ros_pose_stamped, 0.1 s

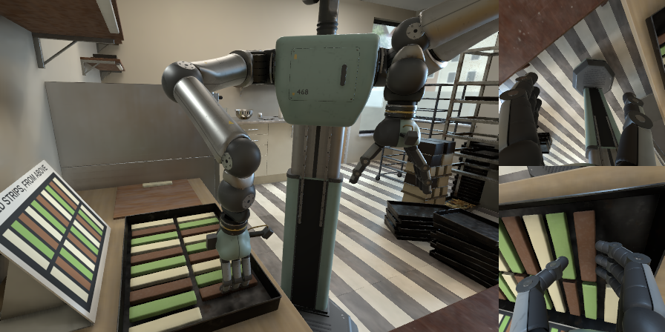R 506 -172 47, -16 -14 -98, 77 61 -21, 42, tips 0 -31 145, 23 29 147, 0 29 147, -23 29 147. L 361 176 275, 0 0 -100, 0 -100 0, 126, tips 0 76 145, 23 -74 147, 0 -74 147, -23 -74 147. Base. Camera 1014 14 472, -93 -25 -27, -27 96 2
right_pose: {position: {x: 0.5057, y: -0.1717, z: 0.0474}, orientation: {x: -0.433, y: -0.895, z: 0.098, w: 0.044}}
right_gripper: {position: 0.0415}
right_thumb: {thumb_x: 0.0000, thumb_y: -0.0306, thumb_z: 0.1452}
right_index: {index_x: 0.0230, index_y: 0.0292, index_z: 0.1466}
right_middle: {middle_x: 0.0000, middle_y: 0.0286, middle_z: 0.1465}
right_ring: {ring_x: -0.0230, ring_y: 0.0288, ring_z: 0.1465}
left_pose: {position: {x: 0.3608, y: 0.1759, z: 0.2754}, orientation: {x: -1.000, y: 0.000, z: 0.001, w: 0.000}}
left_gripper: {position: 0.1261}
left_thumb: {thumb_x: 0.0000, thumb_y: 0.0757, thumb_z: 0.1449}
left_index: {index_x: 0.0230, index_y: -0.0740, index_z: 0.1466}
left_middle: {middle_x: 0.0000, middle_y: -0.0740, middle_z: 0.1466}
left_ring: {ring_x: -0.0230, ring_y: -0.0740, ring_z: 0.1466}
base: {forward: 0.0000, left: 0.0000, turn_left: 0.000}

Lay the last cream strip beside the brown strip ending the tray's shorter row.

right_pose: {position: {x: 0.4783, y: -0.2007, z: 0.0716}, orientation: {x: -0.437, y: -0.894, z: 0.093, w: 0.047}}
right_gripper: {position: 0.0451}
right_thumb: {thumb_x: 0.0000, thumb_y: -0.0326, thumb_z: 0.1451}
right_index: {index_x: 0.0230, index_y: 0.0310, index_z: 0.1466}
right_middle: {middle_x: 0.0000, middle_y: 0.0303, middle_z: 0.1464}
right_ring: {ring_x: -0.0230, ring_y: 0.0304, ring_z: 0.1465}
left_pose: {position: {x: 0.3605, y: 0.1755, z: 0.2756}, orientation: {x: -1.000, y: 0.000, z: 0.002, w: 0.001}}
base: {forward: 0.0001, left: 0.0001, turn_left: 0.000}
